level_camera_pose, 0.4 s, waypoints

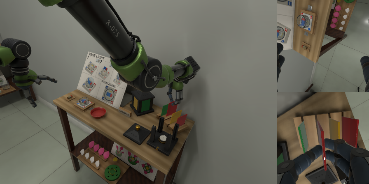R 224 491 707, 5 99 -9, 52 -10 -85, 0, tips 0 -8 145, 12 8 146, -12 8 146. L -446 429 653, 21 86 46, -37 50 -78, 126, tips 0 75 145, 12 -74 147, -12 -74 147. Camera 1457, 3 52 85, 100 -6 0
R556623427505599491552490415000t500500500i500500500m500500500 L388607413521586546463550422126t500500500i500500500m500500500

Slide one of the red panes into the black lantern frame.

R554602417499599489522490403000t500514493i500490495m500489495
